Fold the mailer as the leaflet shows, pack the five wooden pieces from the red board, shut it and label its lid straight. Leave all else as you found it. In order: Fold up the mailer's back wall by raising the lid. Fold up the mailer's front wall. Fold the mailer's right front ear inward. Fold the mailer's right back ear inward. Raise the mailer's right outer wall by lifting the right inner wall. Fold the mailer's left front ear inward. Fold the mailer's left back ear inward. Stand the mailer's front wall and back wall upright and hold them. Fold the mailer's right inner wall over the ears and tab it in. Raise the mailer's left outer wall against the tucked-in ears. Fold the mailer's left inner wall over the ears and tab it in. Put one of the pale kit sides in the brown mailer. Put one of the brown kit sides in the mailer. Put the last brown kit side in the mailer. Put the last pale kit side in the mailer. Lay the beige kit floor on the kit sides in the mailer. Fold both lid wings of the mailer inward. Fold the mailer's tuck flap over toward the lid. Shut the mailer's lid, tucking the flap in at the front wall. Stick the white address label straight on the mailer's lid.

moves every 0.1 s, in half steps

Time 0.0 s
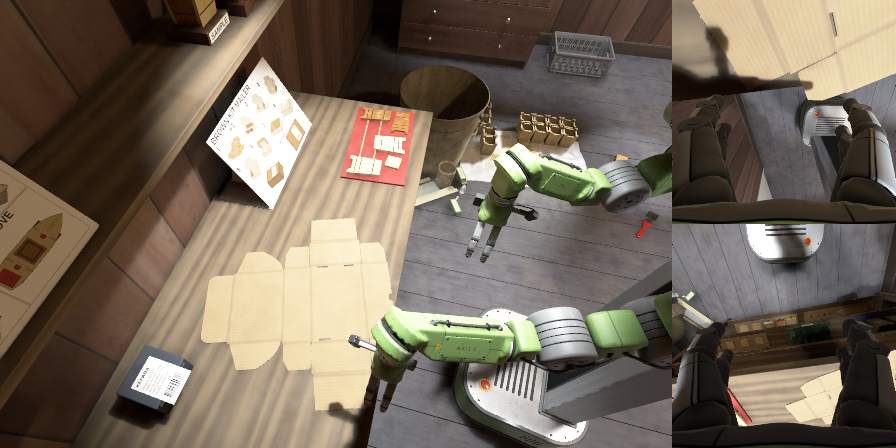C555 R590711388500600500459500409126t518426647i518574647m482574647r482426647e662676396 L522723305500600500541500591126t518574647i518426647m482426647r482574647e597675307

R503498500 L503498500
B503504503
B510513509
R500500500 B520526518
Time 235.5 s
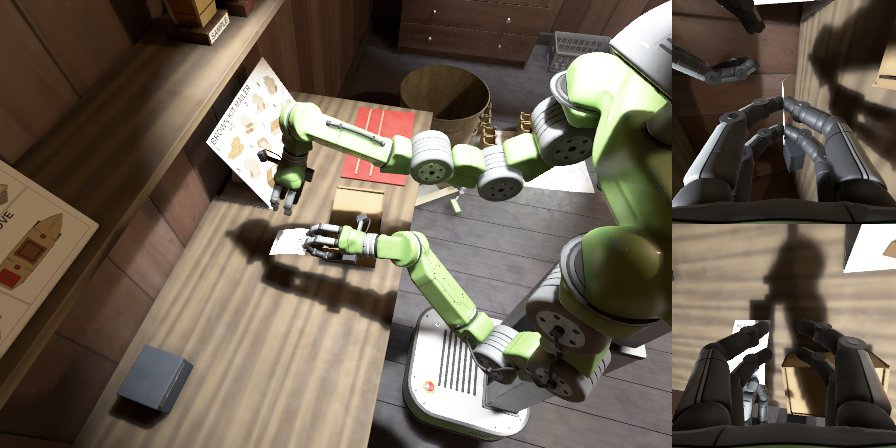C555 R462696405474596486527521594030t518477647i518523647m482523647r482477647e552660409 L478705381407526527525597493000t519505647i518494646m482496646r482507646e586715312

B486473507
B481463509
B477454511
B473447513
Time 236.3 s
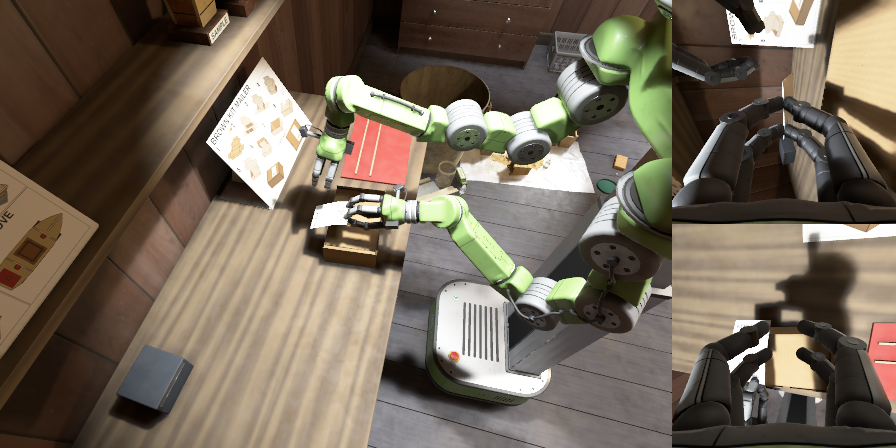C555 R488696428475596484521521596030t518477647i518523647m482523647r482477647e577660437 L506704404406526520525597495000t519505647i518494646m482496646r482507646e618715342

B476452511
B479459510
L500500497 B484469508
B489479505
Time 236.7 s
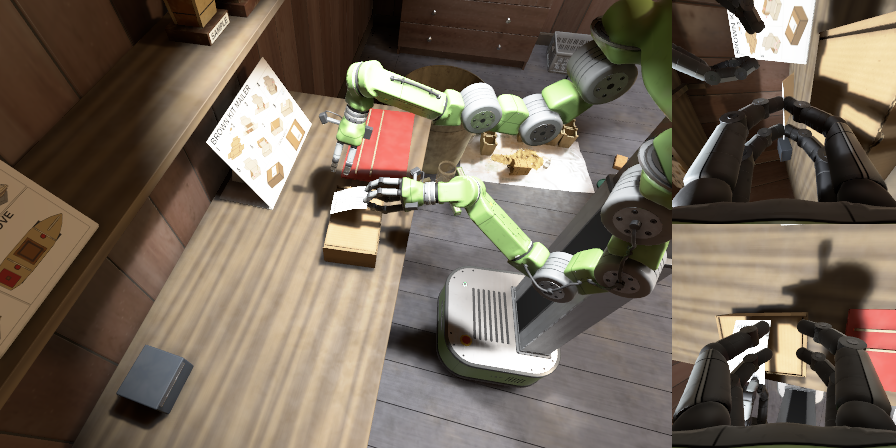C555 R500696440475595483518521596030t518477647i518523647m482523647r482477647e588660450 L518704417405526517525597495000t519505647i518494646m482496646r482507646e632715357

B495491502
hold
hold
hold
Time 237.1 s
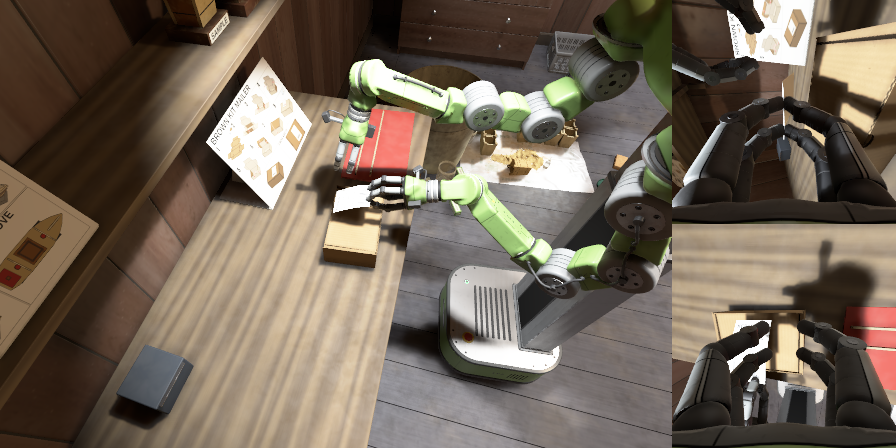C555 R500696439476596484517521596030t518477647i518523647m482523647r482477647e589660452 L519705417405526517526597496000t519505647i518494646m482496646r482507646e634715359

hold
hold
hold
hold
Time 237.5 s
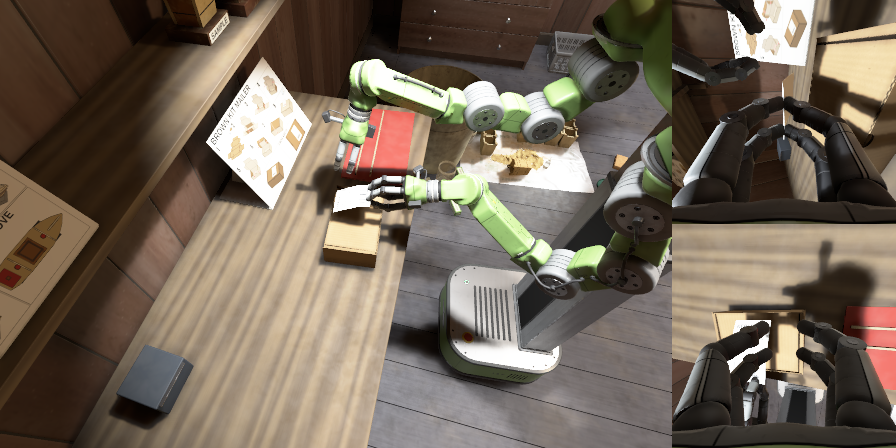C555 R501696440476596483517521596030t518477647i518523647m482523647r482477647e590661452 L519705417405526517525597496000t519505647i518494646m482496646r482507646e634715359

hold
hold
L506516500
R503500497 L511534503
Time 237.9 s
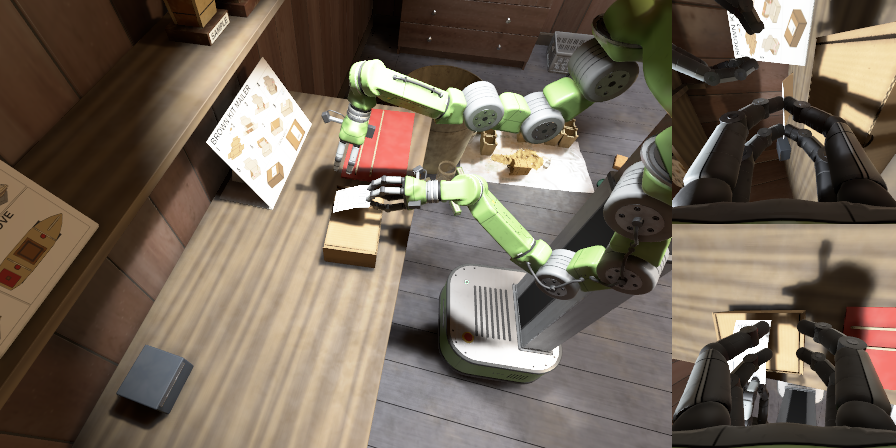C555 R501696440476596484517521596030t518477647i518523647m482523647r482477647e589660452 L519706417405526517526597496000t519505647i518494646m482496646r482507646e634715359

R500512480504500499500 L513542501
R494524461510500498500 L510540501
R490530446511500500500 L506530500500500497500
R490530446511500500500 L504522499500500494500
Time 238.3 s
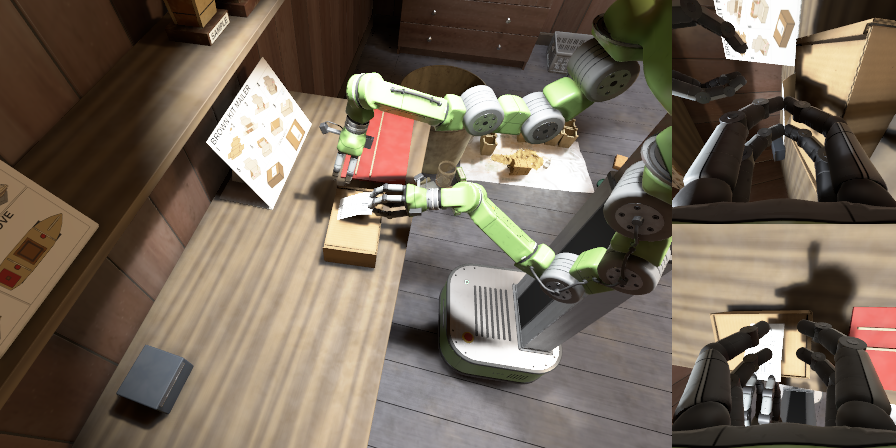C555 R499701433477597489517516597030t518477647i518523647m482523647r482477647e588661447 L521714417405527517526596495000t519505647i518494646m482496646r482507646e636716357

R490534449511500497500 L506516500498500493500
R491536455510500498500 L507516501498500493500m500518491r500480489
R495542465511500500500 L506514500497500489500
R497550475511500500500 L506512500498500484500
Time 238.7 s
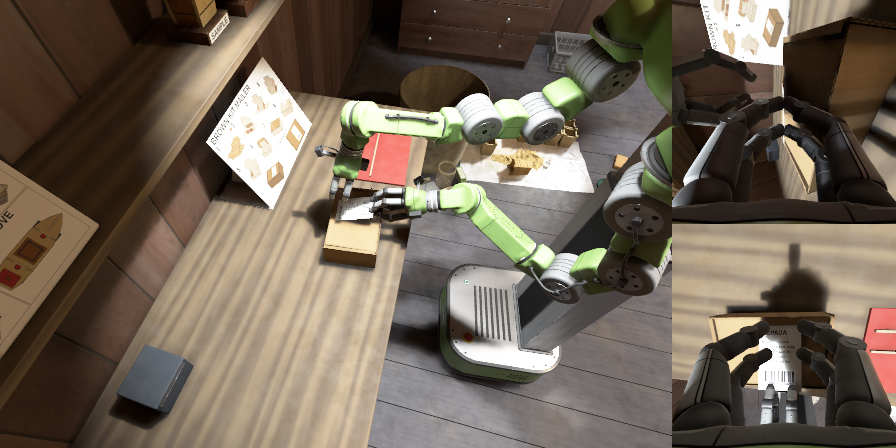C555 R497709424479598497518507598030t518477647i518523647m482523647r482477647e585661440 L522718417407533516532594494000t519505647i518494646m482495646r482506646e636716357

R500556486511500500500
R501552493510500498500 L503502500499500496500
R503532497
R503510500501500501500 L501498501500500500500
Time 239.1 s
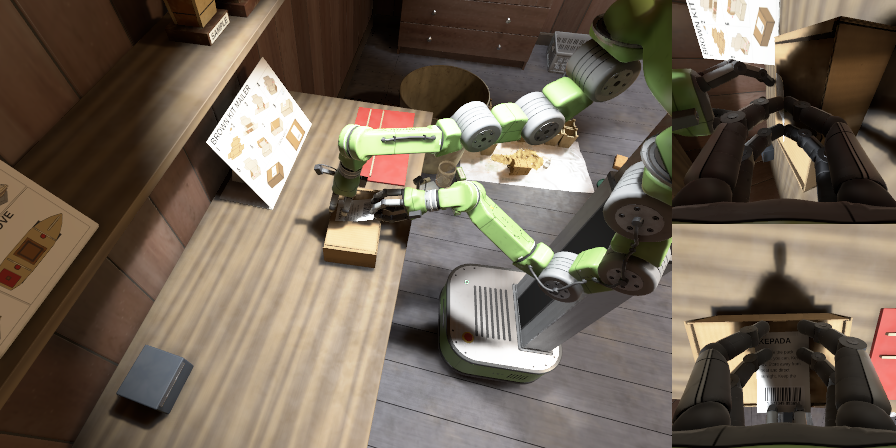C555 R496720421480598504518500598030t518477647i518523647m482523647r482477647e584664437 L522720417409538516537593493000t519505647i518494646m482495646r482506646e635715357

hold
hold
hold
hold
